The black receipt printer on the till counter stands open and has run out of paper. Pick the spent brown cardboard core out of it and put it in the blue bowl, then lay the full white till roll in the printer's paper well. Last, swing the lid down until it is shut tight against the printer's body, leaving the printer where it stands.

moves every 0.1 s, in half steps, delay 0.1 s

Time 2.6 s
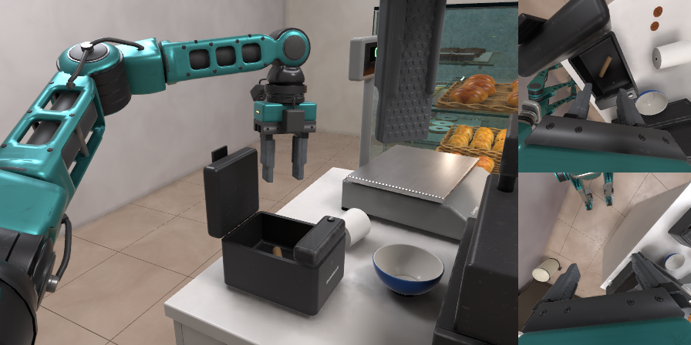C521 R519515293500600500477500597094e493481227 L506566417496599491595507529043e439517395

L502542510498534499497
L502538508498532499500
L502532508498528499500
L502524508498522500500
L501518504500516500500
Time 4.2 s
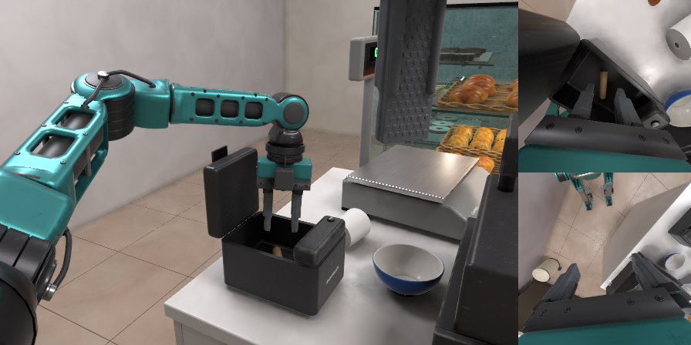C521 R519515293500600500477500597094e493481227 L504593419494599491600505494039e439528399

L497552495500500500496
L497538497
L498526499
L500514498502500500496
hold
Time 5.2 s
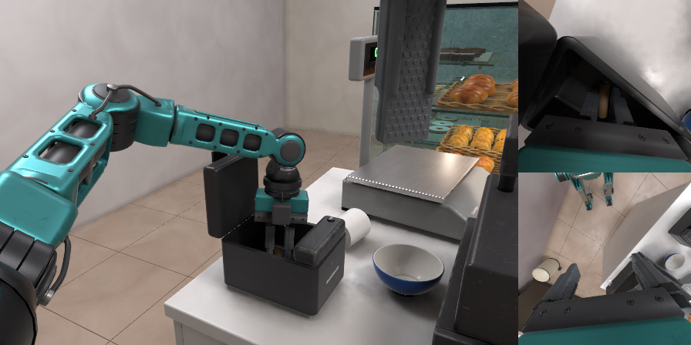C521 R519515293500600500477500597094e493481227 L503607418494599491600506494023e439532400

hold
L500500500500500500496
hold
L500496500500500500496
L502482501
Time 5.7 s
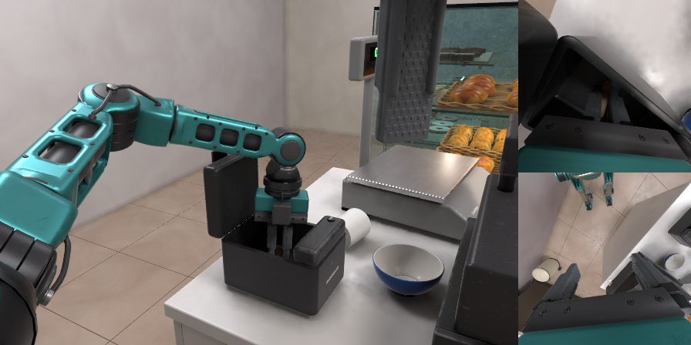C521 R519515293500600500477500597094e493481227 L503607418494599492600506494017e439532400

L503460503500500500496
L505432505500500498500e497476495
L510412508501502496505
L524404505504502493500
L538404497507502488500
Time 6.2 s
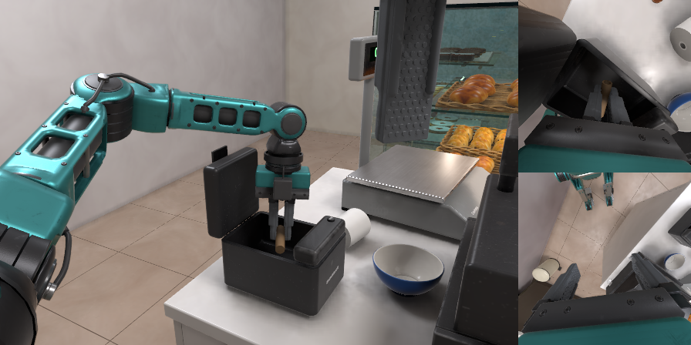C521 R519515293500600500477500597094e493481227 L505593419496600492600504494016e438527399

L561414489511504485500
L582430482512504481500
L600464478512504481500
L608498478512504481500
L610524479510504481500
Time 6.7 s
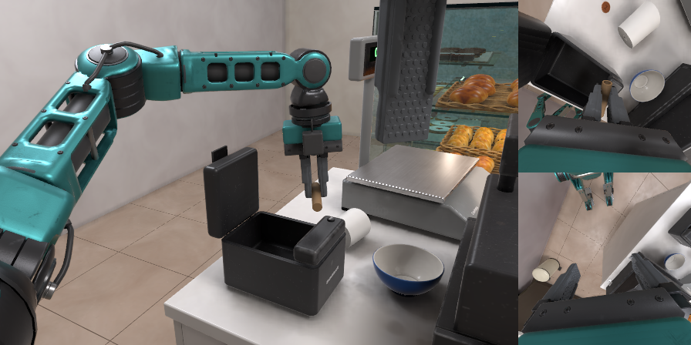C521 R519515292500600500478500597094e493481227 L523573416510599501599490490016e447517394

L606540480510504481500
L599556482510504481500
L591566486510504481500
L574568490508504484500
L554564495507502486500
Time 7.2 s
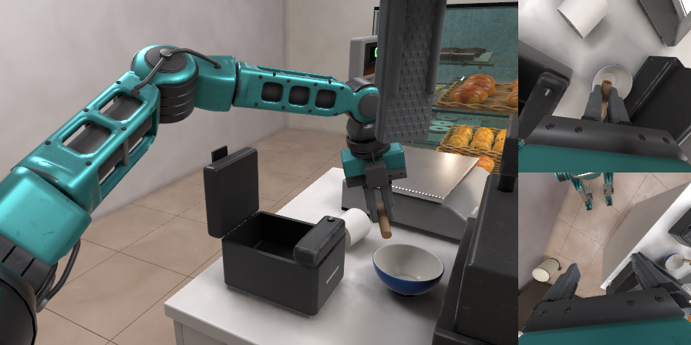C521 R519515292500600500477500597094e493481227 L551584411526596510596475485016e466520389

L534548498506502490500
L519532502504500493500
L508516500
hold
hold
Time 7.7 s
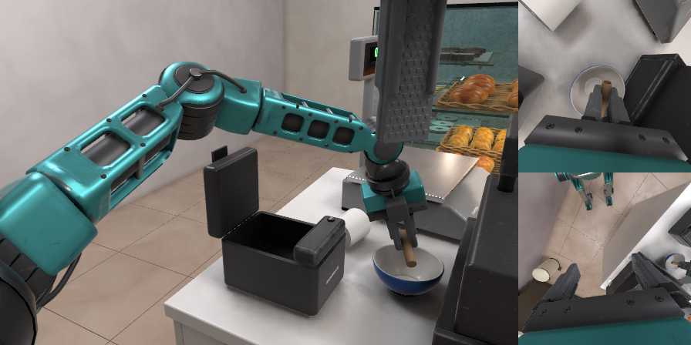C521 R519515293500600500478500597094e493481227 L561595410534593514593468482016e472524388

hold
hold
L503518503
L505536503
L507548502
L507550502
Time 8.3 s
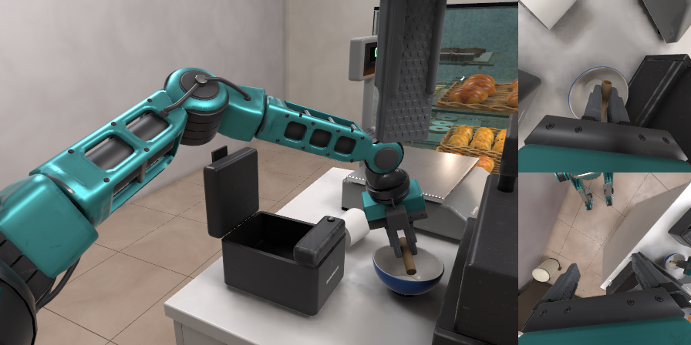C521 R519515293500600500477500597094e493481227 L561600410534593514593468482016e473526388

L505542503e517512492
L504528501500500500515e514504490
L502514500
hold
hold
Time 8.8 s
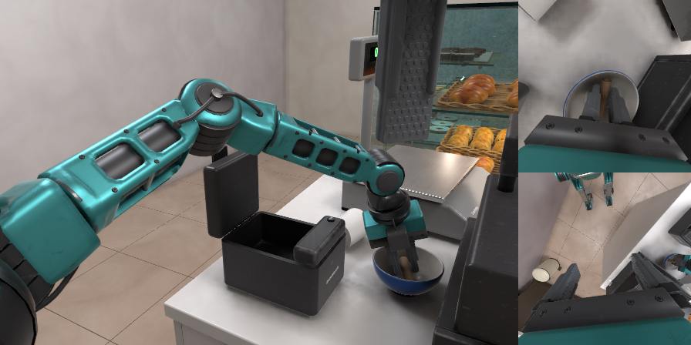C521 R519515292500600500477500597094e493481227 L562609411534593514593469482024e477530387

hold
hold
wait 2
L498484499
L494466499500502500503
L486442503502504501500
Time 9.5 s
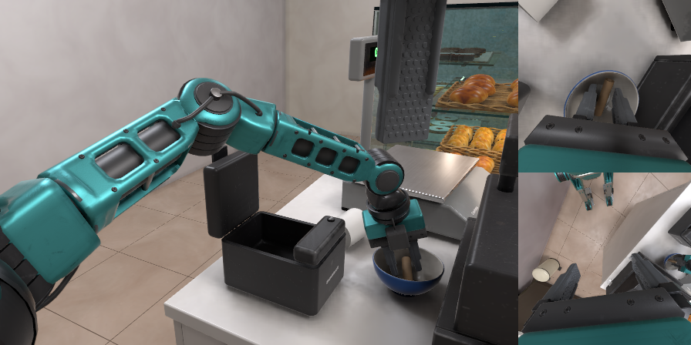C521 R519515293500600500477500597094e493481227 L562608410534593514593469482031e477529387

L482430511507508504511
L481438525512514507500
L479460542517520512510
L477476551520522514500
L473486550522524513510
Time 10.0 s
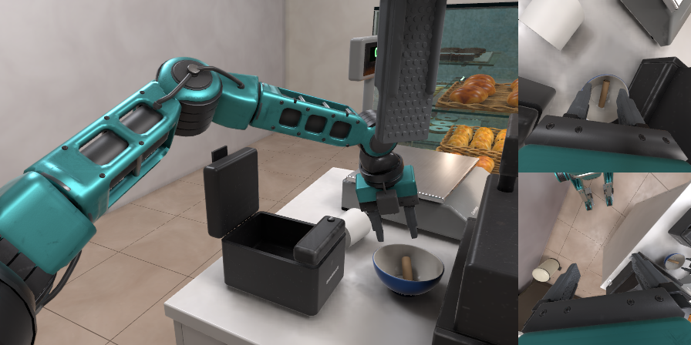C521 R519515292500600500477500597094e493481227 L557593416531593519592476470052e471523388

L471492548522524513500
L469494551520522514510
L469494551519522512500
L469494549521524511509
L468494547522522513500
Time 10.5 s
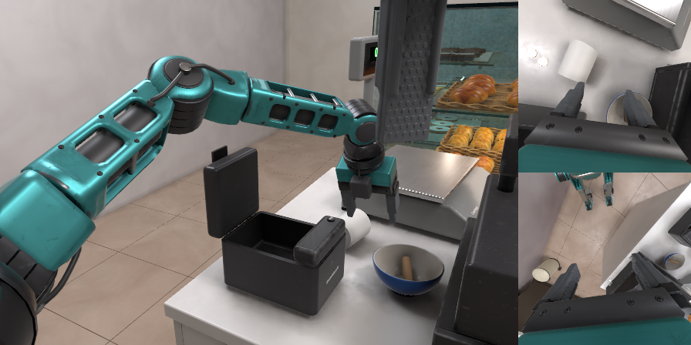C521 R519515293500600500477500597094e493481227 L549590430524592531585495447071e468522390

L470496544519520512506e484492504
L475498539515518511500
L477498534513516509503
L483498525510512506500
L489498515507508504500
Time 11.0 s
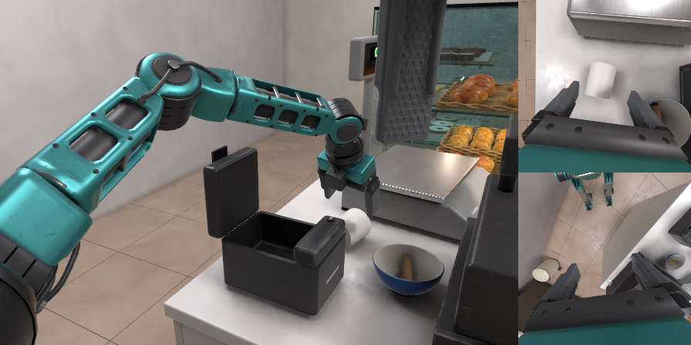C521 R519515293500600500477500597094e493481227 L541589441522588541573514433088e463522391

L496498507
hold
hold
hold
L503516503
L504536507
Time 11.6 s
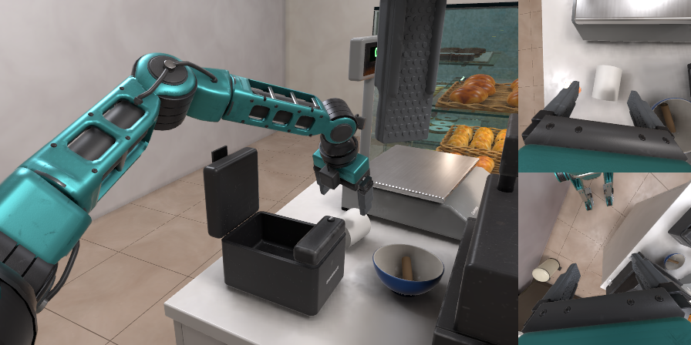C521 R519515293500600500477500597094e493481227 L540588443521587543570517431088e462522392

L507554511
L510564514
L508564515
L507558511500502500492
L504544509
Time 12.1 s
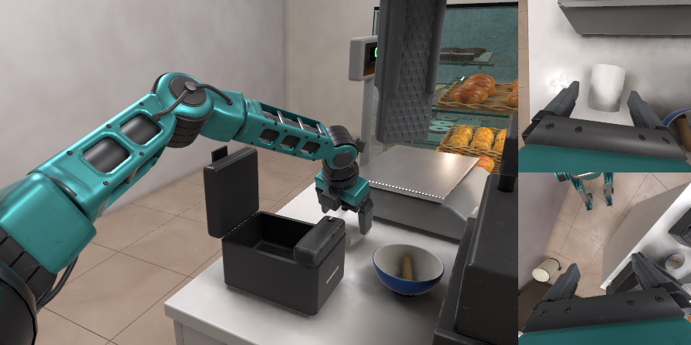C521 R519515293500600500477500597094e493481227 L541603446521588543570518431088e468529392

L504528507e517512494
L503514503e514498490
L500504500502500500492e503496497
hold
L500498500500500498492
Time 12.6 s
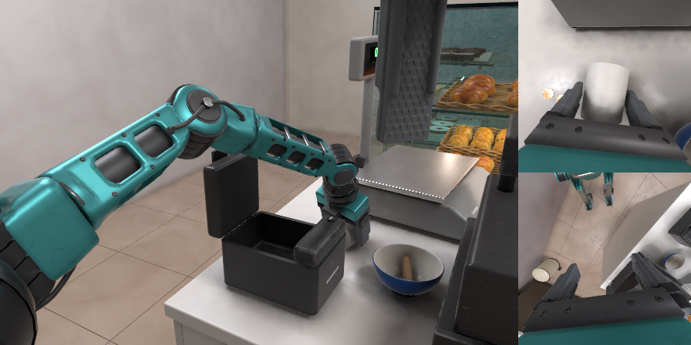C521 R519515292500600500477500597094e493481227 L542610448521587544569518430072e471532391

hold
L500500500500500500492
hold
L500500500500500500492
hold
hold
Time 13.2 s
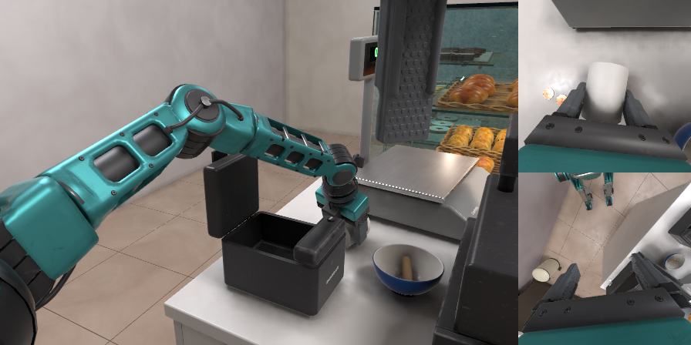C521 R519515293500600500478500597094e493481226 L542610448522587544570517430065e471532391

L500482500
L496462499
L483436496498496499500
L465420492497492497500
L451416485497490497500
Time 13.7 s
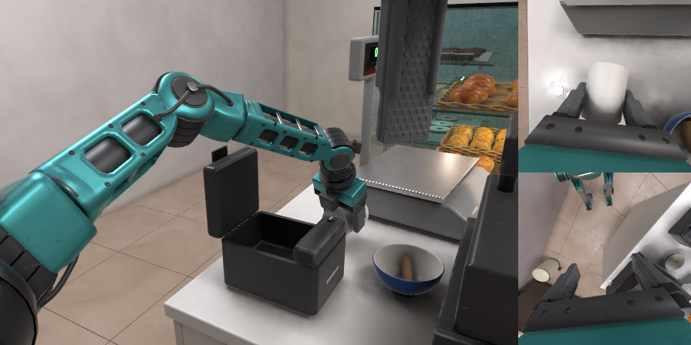C521 R519515293500600500477500597094e493481227 L540600447522588543571516431065e467528392

L442420475497490497500
L435430462497490495500e413456507
L431440453495490495500e408466504
L429452443495490497500e408478502
L427462437495488497500e409488499
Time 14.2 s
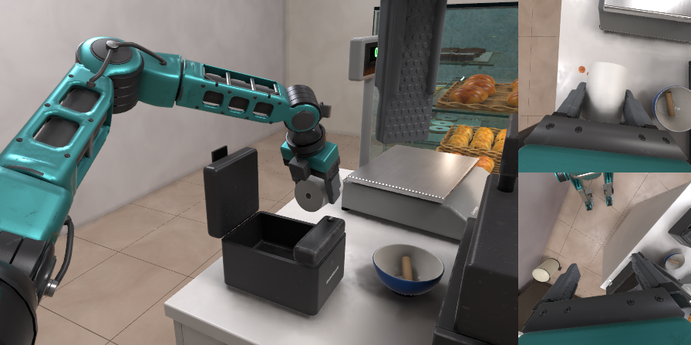C521 R519515293500600500477500597094e493481227 L523581438522588542577510438065e445516394

L428476431495488497500e415496498
L431490428495490495500e422500494
L443502434497490497500
L454510445498492499500
L466510461498494499500
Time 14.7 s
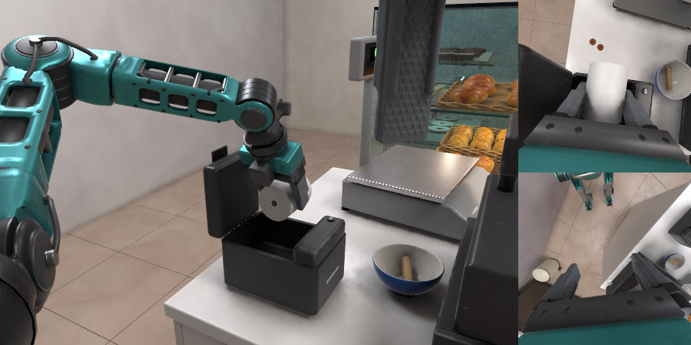C521 R519515293500600500477500597094e493481227 L506577419522588541583505445065e423514393

L477508475498496499500
L488504486
hold
hold
hold
L500518500
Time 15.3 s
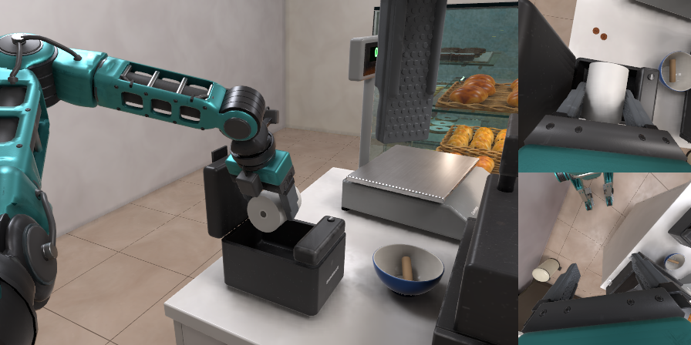C521 R519515293500600500477500597094e493481227 L502579414522589541584503447065e418514391

L498540499500500498500
L498558499
L498566499500500498500
L498566499
L500556500
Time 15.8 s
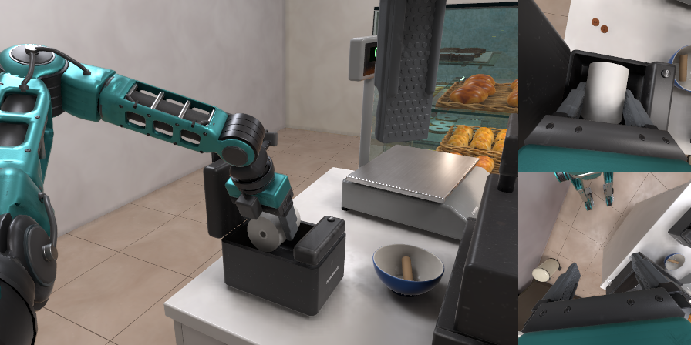C521 R519515293500600500477500597094e493481227 L501591414523589540585502447065e419518394

L500542500
L500528500500500500510
L500514500
hold
hold
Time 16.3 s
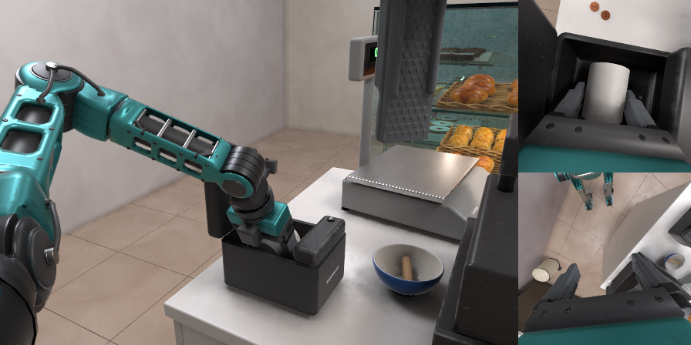C521 R519515293500600500477500597094e493481227 L502601414523589540585502447075e421523397

hold
hold
L500482498
L501460498498500500500
L503436497491500504500
L501420498484498510460
